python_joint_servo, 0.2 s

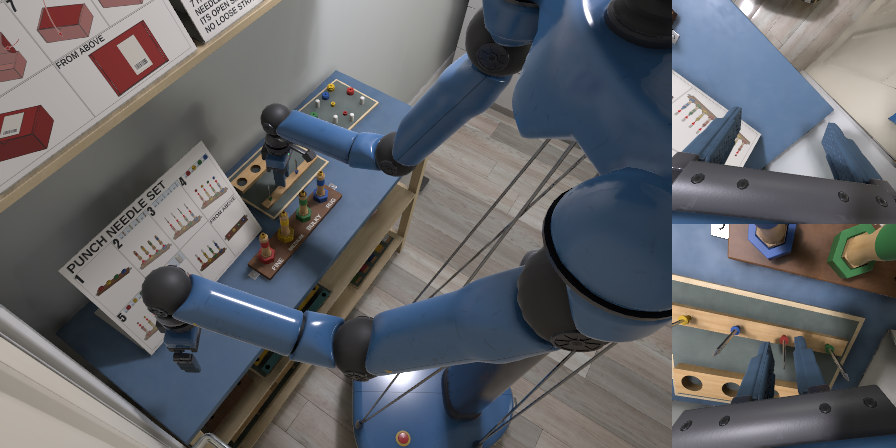R joints 28 15 72 0 -87 -16, 474 -422 59, 0 0 -100, 19 98 0, 26. L joints -12 29 80 0 -108 11, 589 112 216, 0 0 -100, 0 100 0, 94. Torso joints 831. Base. Camera 342 443 1143, -2 -55 -84, -100 -1 3
right.servo_j([0.482, 0.261, 1.262, 0.000, -1.524, -0.287])
right.gripper.move(0.026)
left.servo_j([-0.201, 0.501, 1.392, 0.000, -1.892, 0.200])
left.gripper.move(0.094)
torso.move(0.831)
base.move(0.000, 0.000, 0.000)

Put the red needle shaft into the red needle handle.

right.servo_j([0.482, 0.263, 1.262, 0.000, -1.523, -0.286])
right.gripper.move(0.000)
